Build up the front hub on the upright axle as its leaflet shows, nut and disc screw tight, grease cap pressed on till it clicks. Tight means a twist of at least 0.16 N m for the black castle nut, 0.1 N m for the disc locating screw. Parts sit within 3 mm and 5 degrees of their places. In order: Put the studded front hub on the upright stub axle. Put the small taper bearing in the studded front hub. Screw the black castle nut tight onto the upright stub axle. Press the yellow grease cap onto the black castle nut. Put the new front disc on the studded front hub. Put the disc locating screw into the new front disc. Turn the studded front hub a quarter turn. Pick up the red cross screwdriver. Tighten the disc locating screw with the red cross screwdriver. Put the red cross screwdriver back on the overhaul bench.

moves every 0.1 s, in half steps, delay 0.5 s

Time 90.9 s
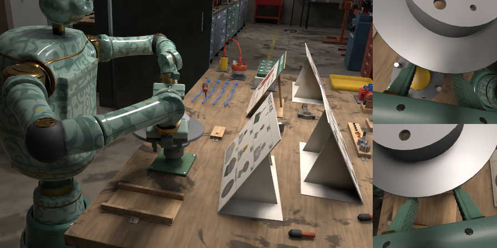C523 R489626494498583556600500504057e433587423 L487627552501583445400499496057e469580653

R499496585 L507498541
R494510562 L502512516
R491522539 L499522494
R491530525e505518509 L496530481
R491532523 L499530480495498495500e507508495
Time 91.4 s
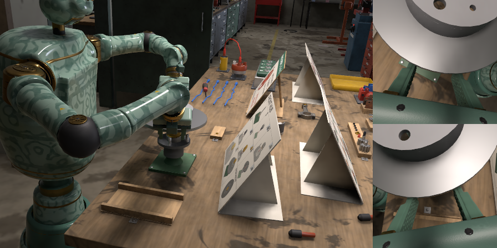C523 R492626516498583555600501502057e446589433 L491626574500583444400498498057e456581668

R491532525 L497532479
R491528525 L499526480
R489520525 L497520479
R491508525 L497508479
R491496525 L497496479
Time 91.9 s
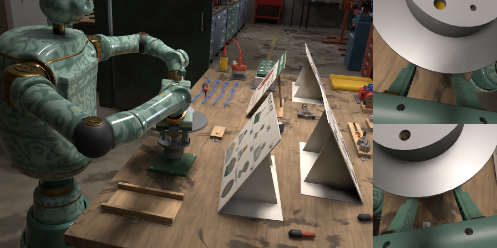C523 R493633525498583555600501502057e450593438 L492634583500583444400498498057e450584673

hold
R491484523
hold
R491486523 L499486478
R491496523506498499500 L499496478494500497500
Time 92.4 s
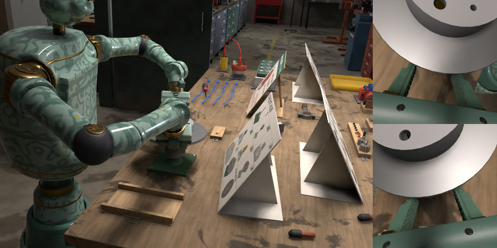C523 R493644525498583555600501502057e450597439 L492645583500583444400499497057e451586672

R491508523 L499506478
R491514523 L497512477
R491512523 L497510477
R491504525 L497502477
R491498525 L497496477
R491496525 L497496477
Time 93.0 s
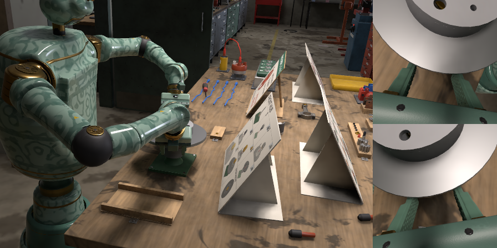C523 R493646525498583555600501501057e449598439 L492647583500583445400498498057e451587672

R493498525 L499496478
R493500525 L499498478
R493502525 L497502479
R493502525 L499502480
R491502525 L499502480
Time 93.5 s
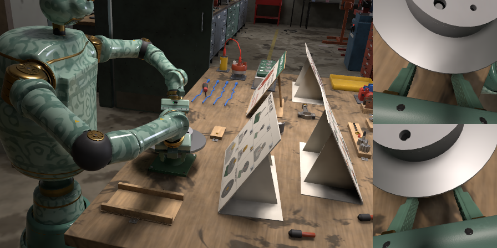C523 R493652525499584555600501501057e449601439 L492653583500583445400499498057e452589671

R491502525 L497502479
R493502525 L499502480
R493500521 L498500484
R492498517 L497498490
R491498509 L497502496
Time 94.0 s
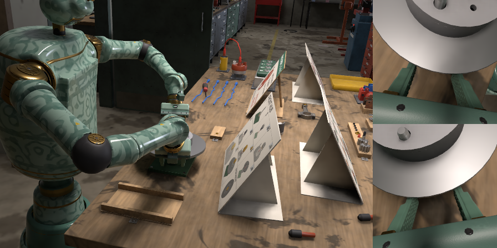C523 R493656524498584555600501501057e448603440 L492658583500583444400498498057e452591671

R492498501 L497504504
R494498497 L497502506
hold
L498498502
hold
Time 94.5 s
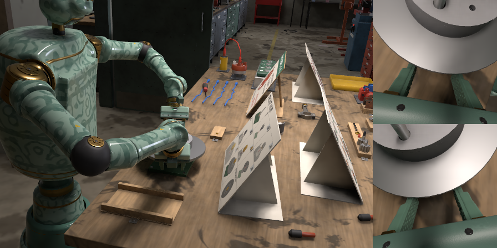C523 R493660525499583556600500502057e448605440 L492660582501582443400500498056e452593671

hold
hold
hold
R498496500 L498496500
hold
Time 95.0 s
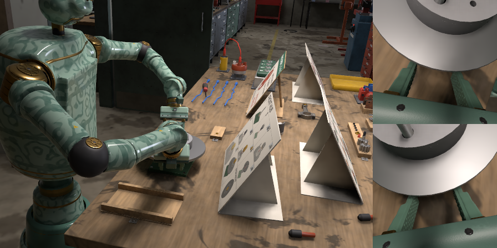C523 R492660524498582557600500503056e447606440 L492661583501582442400500497056e451593671

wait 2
R500498484 L498498516
R500494468 L498492532
R501468464 L497466536
R500438466498500500500 L502438533502500500468
R498416466492504499500 L516422528510494499500
R497402461484508500500 L534424531520488501500
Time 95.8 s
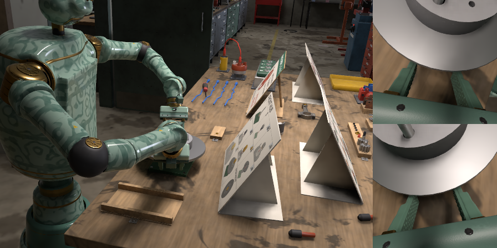C523 R492659524498582557600500503056e447606440 L492660584501582442400500497056e451593671

R496396455478510501500 L568452539528482504500
R493400449473512503500 L598484549532478504500e553472465
R490416436469514502500 L612500555534478504500
R486436422469514502500 L613502559535478507500
R481460401471514504500 L611502559537476509500
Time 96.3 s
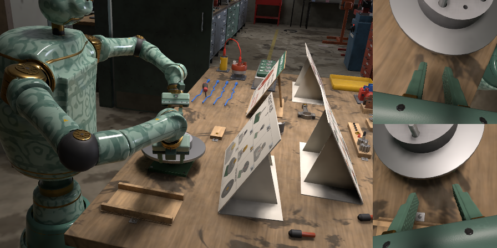C523 R492645515500584554600500501056e444599433 L494647593503584447400500494024e445588676

R475480386471514504500 L608506554537476507500
R474494378469514506500 L585536545535478509500
R472500373469514506500 L560562534533480508500
R472500371469514506500 L532548520522486505500
R471500379471512506500 L511516508
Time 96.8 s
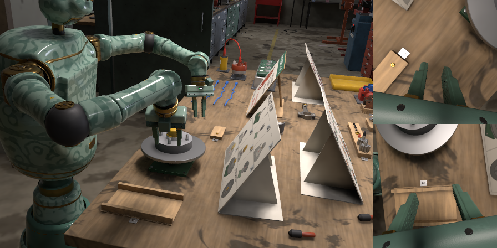C523 R489623497504595531599499488056e440580428 L521644607506596474403499475024e458581666

R479498427481508506500
R491498475 L498500500502500498500
R501500496
hold
L500498500
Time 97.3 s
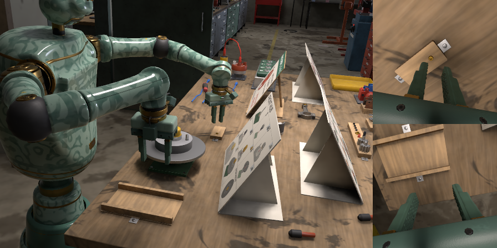C523 R481622464502600506597500476056e425574419 L537653616500600499409499459024e473582647

hold
L500510502
L501530504
L503544506
L505546507
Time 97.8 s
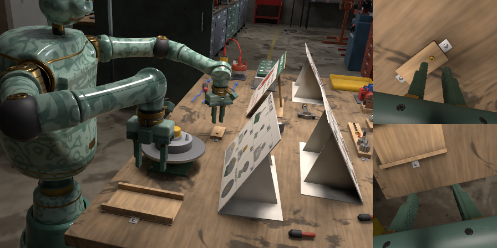C523 R480622458500600500596500473056e422573417 L537654616500600500409500459024e473582647

L503538504
L500528502500502500500
L498520502
L500516500
L500512500
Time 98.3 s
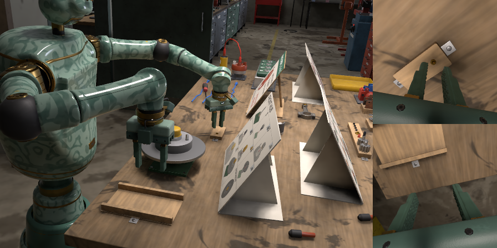C523 R480622458500600500596500473056e422573417 L538661617500600500409500459024e474585645

hold
hold
hold
L500502500500500500476
hold
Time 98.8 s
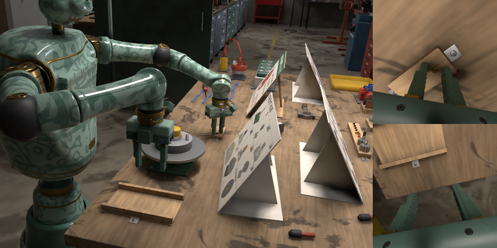C523 R479622458500600500596500473056e422573417 L538668617500600500409500459024e474590643

hold
hold
hold
hold
L498474500
L495444495
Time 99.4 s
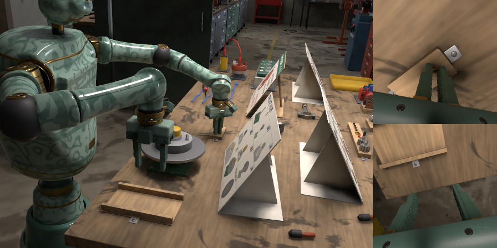C523 R479622458500600500596500473056e422573417 L539668617500600500409500459010e474590643

L486418486500498500500
L475406477500496502500
L470398470500496502500
L466400465
L459414460500498502500
L452430453500496502500
L445446444500496502500
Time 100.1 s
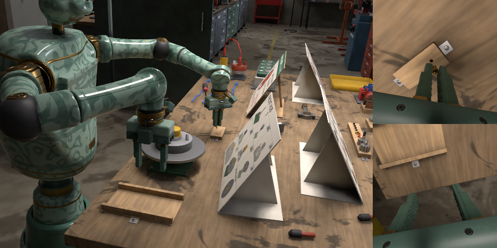C523 R480622458500600500596500473056e422573417 L537655615501600500409501459010e473584646

L438462435
L429480426500498502500
L424492421500496502500
L420498419
L420498417498496502500
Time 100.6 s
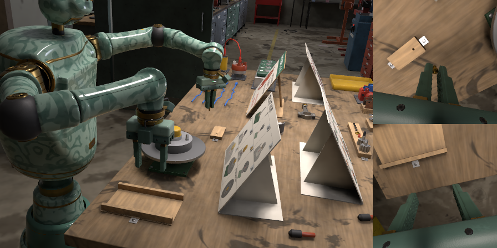C523 R479622458500600500596500473056e422573417 L526632604501600500410501456010e470571651

L420500417
L420502419500498500500
L427516426500498500500
L438528437500496502500
L463522463498498502500
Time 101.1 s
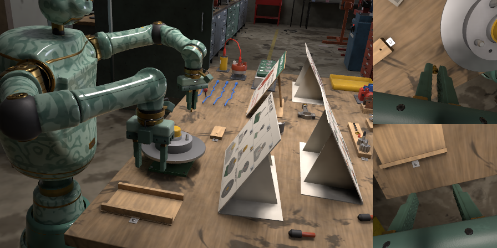C523 R479622458500600500596500473056e422573417 L506628584500600500411500454010e471568648

hold
L498500498
hold
hold
L500504500
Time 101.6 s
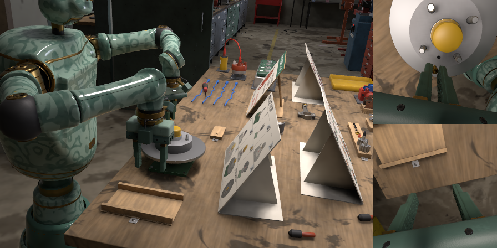C523 R479622458500600500596500473056e422573417 L487632565500600501413500451010e477570637

L500508502
L498510502500502500500
L498510500
L500512500
L500512500500502500500
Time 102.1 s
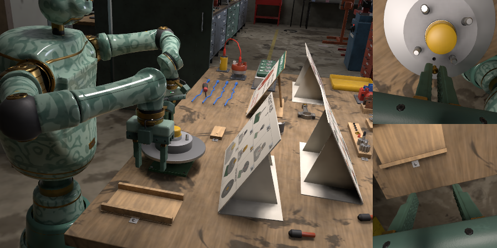C523 R480622458500600500596500473056e422573417 L487632564500600500413500451010e477571636

L500510502
L498510500
L498510500500502500500
L500510500
L500510502
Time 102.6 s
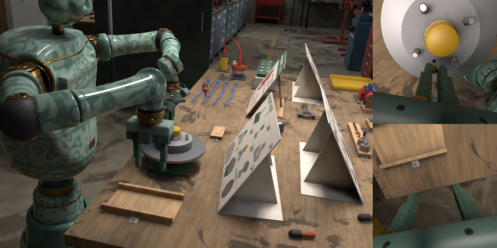C523 R479622458500600500596500473056e422573417 L487636564500600500412500452010e478573636

L498510502
L498510500
L500510500
L500512500
L500512500
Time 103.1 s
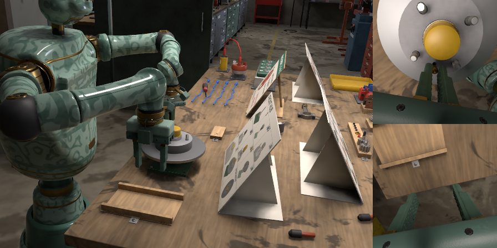C523 R479622458500600500596500473056e422573417 L487639564499600500411499454010e478574636

L498510500
L498510500
L500510500
L498506500500502500500
L498498500
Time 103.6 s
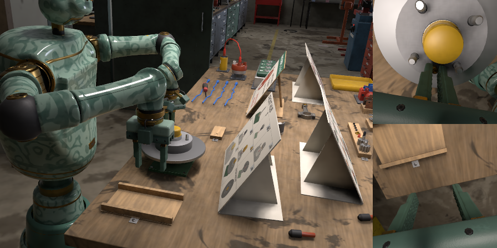C523 R479622458500600500596500473056e422573417 L487642565499600500411499454010e478576636

hold
hold
hold
hold
hold
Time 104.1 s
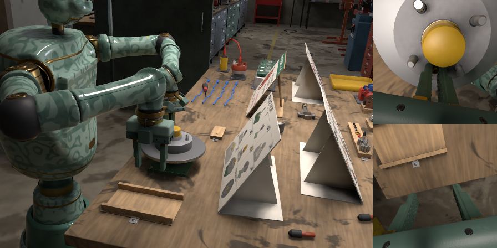C523 R479622458500600500596500473056e422573417 L487644565500600500411500454010e478577636

L498498500500500500510
L498498500500500500508
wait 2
L500498500500498500500
L498490500500494500500
L494484499500482500500
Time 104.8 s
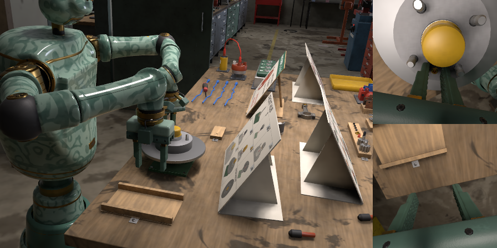C523 R480622458500600500596500473056e422573417 L487644565500600500411500454020e478577636

L488488498500452500500
L484496498500426500500
L480502497502414500500
L479502493500414500500
L480500485500418500500
L479500477500420500500
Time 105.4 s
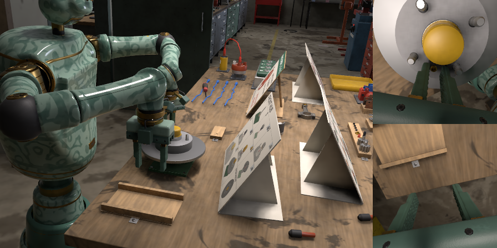C523 R479622458500600500596500473056e422573417 L487642564500600500414500448018e478577636

L481500463500422500500
L484500456500426500500
L490502452500426500500
L498500455498426500500
L503502460498426500500
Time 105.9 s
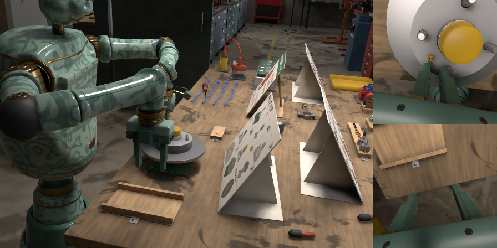C523 R480622459500600500596500473056e422573417 L482642564500600500473500404015e478582635

L507502461498426498500
L515502460498426498500
L522502458498430498500
L522502469498444498500
L519502478498458498500
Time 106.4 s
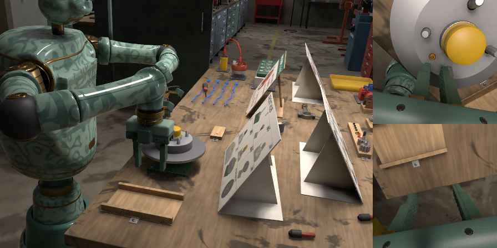C523 R479622458500600500596500473056e422573417 L479641555499600501544501410016e480588626

L516502484498466498500
L516502486498472498500
L515502490498484498500
L515502494
hold
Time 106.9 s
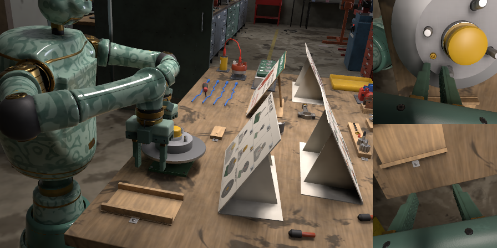C523 R479622458500600500596500473056e422573417 L481641546499600501589501455016e481593618

L506502501
L502500502
L497488506
L498454514
L497422522
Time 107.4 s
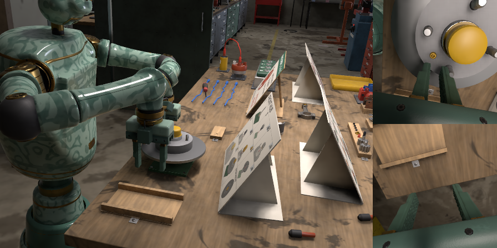C523 R479622458500600500596500473056e422573417 L483641544499600501597501475016e481594615

L497408524
L497420522
L498454512
L499486504
hold
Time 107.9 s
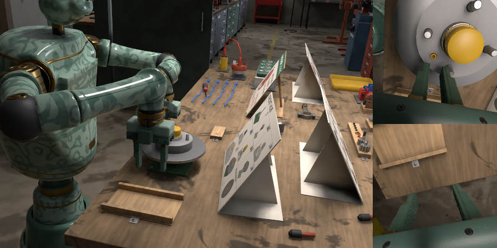C523 R480622458500600500596500473056e422573417 L483637545500600500597500475018e482592617

hold
hold
hold
L500500500
hold
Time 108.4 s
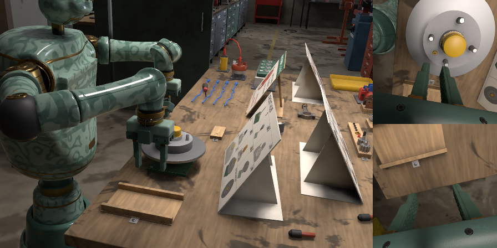C523 R479622458500600500596500473056e422573417 L483621549500600500597500474018e482582620

hold
L502500543500536502536
L505500583500574502500
L505498601498588500500e473484599
L505500600498590500500
L506498596500588502500
L505498598500588502500
L505498600500588500500
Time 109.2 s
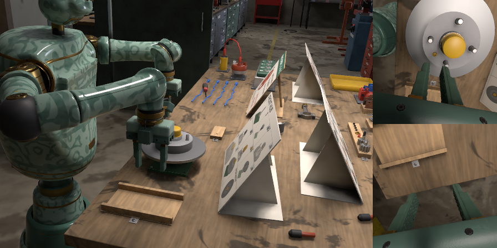C523 R480622458500600500596500473056e422573417 L483622552499600501593501464025e481581624

L505500600500588500500
L504498595500588500500
L506498594500588498500
L506500590497584494500
L507500586494580487500
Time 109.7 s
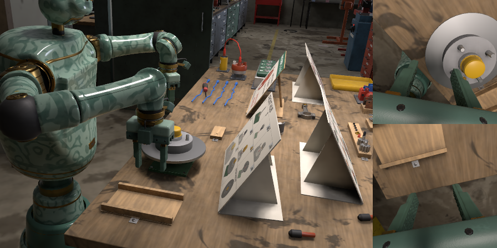C523 R480622458500600500596500473056e422573417 L485622579499600499536500407054e471576650

L508498578488574482500
L509498572481570479500
L507498568474568481500
L504498563470566482500
L502496563466564485500
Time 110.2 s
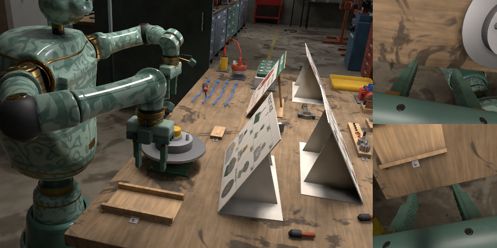C523 R480622458500600500596500473056e422573417 L487622605502600498456499410054e453573671

L502496565463560487500
L503496571459548491500
L504494579457536492500
L505494585452520494500
L505498587448508497500
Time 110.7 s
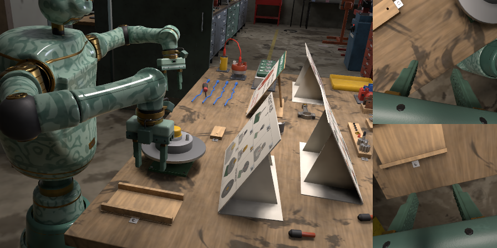C523 R479622458500600500596500473056e422573417 L489621625511596473410498457054e427578685

L503524571446502497500
L503546551450500497500
L502536529470500498500
L501514508
hold
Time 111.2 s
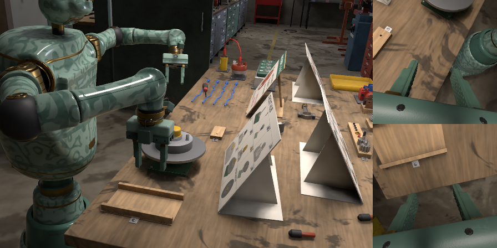C523 R479622458500600500596500473056e422573417 L490620645502576435400499495054e417580687

hold
hold
hold
B500501500
B500505500
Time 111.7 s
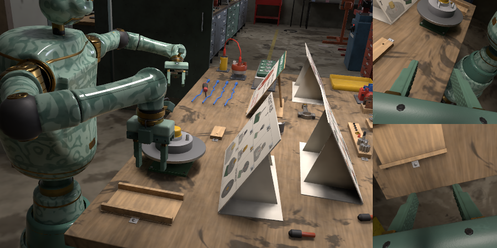C523 R480622458500600500596500473056e422573417 L491627658503550413400499497054e422582686

B501510499
B502514499
B502519499
B502524498
B503529498
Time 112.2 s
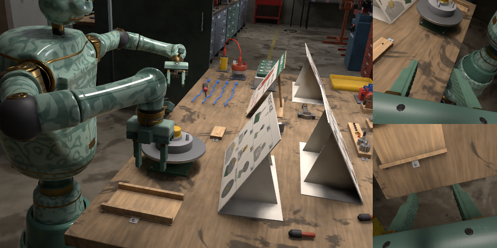C523 R480622458500600500596500473056e422573417 L491627657502550414400499497054e422582686

B503534498
B503538498
B504542497
B504545497
B504549497
